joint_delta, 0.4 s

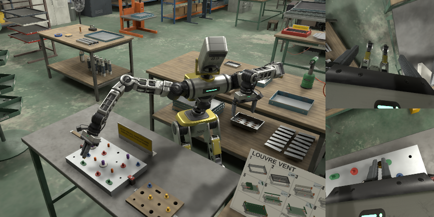R joints 49 113 -81 73 -84 35 32, 212 -811 109, 26 -51 -82, -89 -45 0, 10. L joints 124 18 -95 88 122 -97 71, 402 34 312, 0 0 -100, 0 -100 0, 110. Torso joints 403. Base. Camera 1430 -791 1051, -82 29 -50, 34 94 0

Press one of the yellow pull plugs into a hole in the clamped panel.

R606481347358632475351490 L499500499502499502501500 T502
